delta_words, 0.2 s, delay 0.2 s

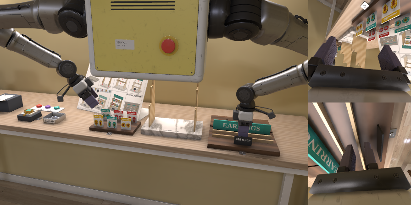R 378 469 983, 0 100 0, -26 0 -97, 23. L -263 352 1057, 56 82 14, -23 0 97, 94. Base. Camera 508, 0 32 95, 100 0 0

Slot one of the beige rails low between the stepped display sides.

R down 18 away 2 tipaway 0 L right 0
